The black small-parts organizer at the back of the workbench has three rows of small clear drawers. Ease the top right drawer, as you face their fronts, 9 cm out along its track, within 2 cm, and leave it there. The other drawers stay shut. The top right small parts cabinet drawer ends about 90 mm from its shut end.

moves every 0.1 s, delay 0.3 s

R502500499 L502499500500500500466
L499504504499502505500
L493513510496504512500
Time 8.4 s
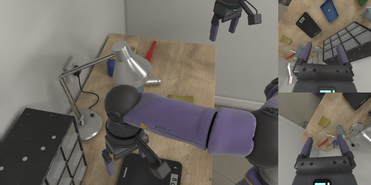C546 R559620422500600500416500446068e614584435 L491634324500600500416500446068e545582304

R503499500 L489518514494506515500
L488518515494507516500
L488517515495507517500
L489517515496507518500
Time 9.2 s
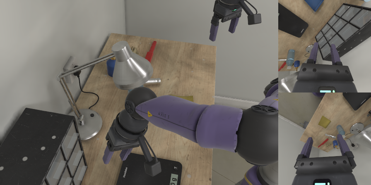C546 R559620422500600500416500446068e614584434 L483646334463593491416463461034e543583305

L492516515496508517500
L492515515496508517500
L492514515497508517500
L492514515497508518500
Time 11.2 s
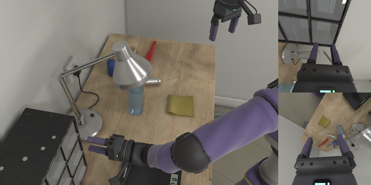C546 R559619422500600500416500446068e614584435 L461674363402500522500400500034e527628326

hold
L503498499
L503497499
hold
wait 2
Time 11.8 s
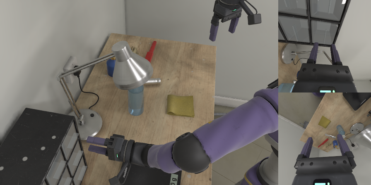C546 R559620422500600500416500446068e614584434 L461674363402500522500400500034e527628326

L492498502
L481498504
L480499505
L484499504
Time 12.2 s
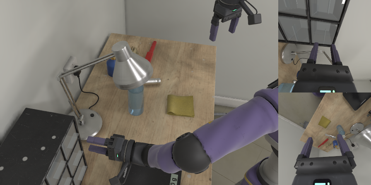C546 R559619422500600500416500446068e614584434 L460673363402500522500400500034e527628326

L489498503
L493498502
L496498501
L498498500
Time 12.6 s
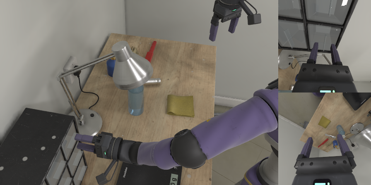C546 R559620422500600500416500446068e614584435 L450673365402500522500400500034e527631332

hold
hold
hold
hold
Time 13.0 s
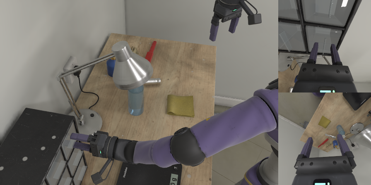C546 R559619422500600500416500446068e614584435 L448673366402500522500400500034e527632333

hold
L503498500
hold
L503498499
hold
hold
L503498500500500500466
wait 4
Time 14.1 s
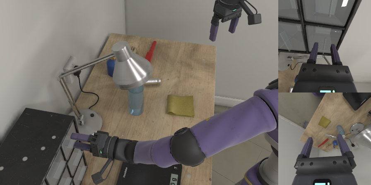C546 R559619422500600500416500446068e614584435 L449673366402500522500400500034e527632333

hold
L503497499
L507497498
L511497497
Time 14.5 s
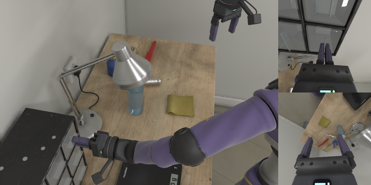C546 R559620422500600500416500446068e614584435 L449673366402500522500400500003e527632333

L517497496
L523497495
L525497494
L526497494
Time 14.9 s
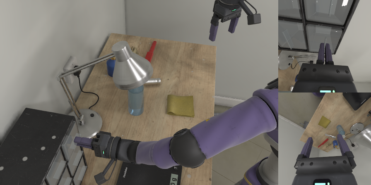C546 R559620422500600500416500446068e614584435 L451673365402500521500400500003e527631331

L525497494
L523497494
L520498495
L516498496
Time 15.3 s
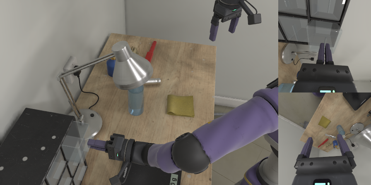C546 R559619422500600500416500446068e614584435 L463673363402500521500400500003e527627325

L512498497
L508498497
L505498498
hold
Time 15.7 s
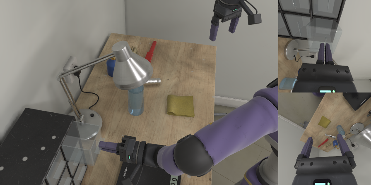C546 R559619422500600500416500446068e614584435 L470673361402500521500400500003e528626323

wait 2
L502498499500501500540
L502498499500501500540
L502498499500501501540
L502499500500501500540
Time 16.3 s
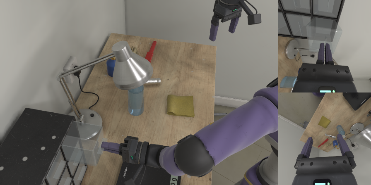C546 R559620422500600500416500446068e614584434 L471673361402500521500400500003e528625323

L502499500500500500538
hold
hold
hold
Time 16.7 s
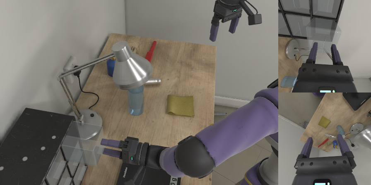C546 R559619422500600500416500446068e614584434 L471673360402500522500400500048e528625323

L503499499
L505498499
L511498498
L520499495
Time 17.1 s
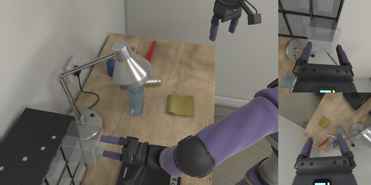C546 R559620422500600500416500446068e614584434 L471673361402500522500400500068e528625323

L529499493
L535499492
L534499493
L527499495
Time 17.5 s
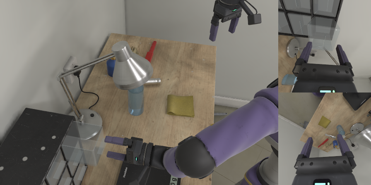C546 R559620422500600500416500446068e614584434 L477673359402500522500400500068e528624321

L517499496
hold
hold
hold
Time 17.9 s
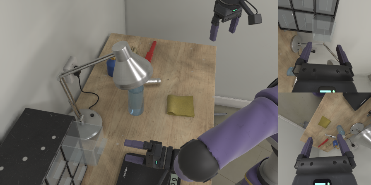C546 R560619422500600500416500446068e614584434 L490673357402500521500400500068e529624319

L502499500
hold
hold
L502500500
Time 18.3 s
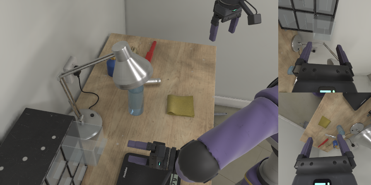C546 R559620422500600500416500446068e614584434 L490673356402500521500400500068e529624319

hold
hold
hold
hold
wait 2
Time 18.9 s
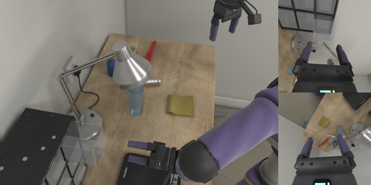C546 R559620422500600500416500446068e614584434 L490673356402500521500400500068e529625320

hold
hold
hold
hold
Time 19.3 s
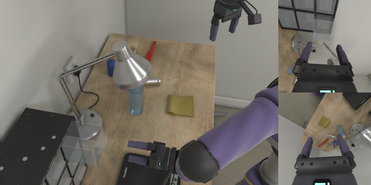C546 R559619422500600500416500446068e614584434 L490673356402500521500400500068e529625320

hold
hold
hold
hold
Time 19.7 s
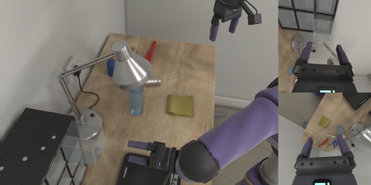C546 R559619422500600500416500446068e614584434 L490673356402500521500400500068e529625320

done
